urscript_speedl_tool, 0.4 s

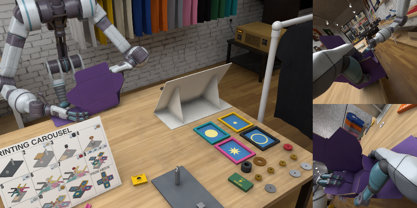R -473 864 1426, 83 1 56, 55 20 -81, 119, tips 21 -25 144, 30 142 145, 8 147 144. L -300 805 1549, -33 92 -21, 78 39 49, 35, tips 22 -31 153, 30 -86 154, 6 -86 154. Base. Camera 907, -2 52 85, 100 4 0

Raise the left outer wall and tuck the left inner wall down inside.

speedl(in_tool([0.000, 0.000, 0.000, 0.00, 0.00, 0.00]), a=5) # right
rq_move(0) # right
set_thumb([0.000, 0.000, 0.000]) # right
set_index([0.000, 0.000, 0.000]) # right
set_middle([-0.001, -0.003, 0.001]) # right
speedl(in_tool([0.000, 0.024, 0.067, 0.06, 0.00, 0.00]), a=5) # left
rq_move(177) # left
set_thumb([0.001, 0.004, 0.000]) # left
set_index([0.000, 0.000, 0.000]) # left
set_middle([0.000, 0.000, 0.000]) # left
set_base([0.000, 0.000, 0.000])
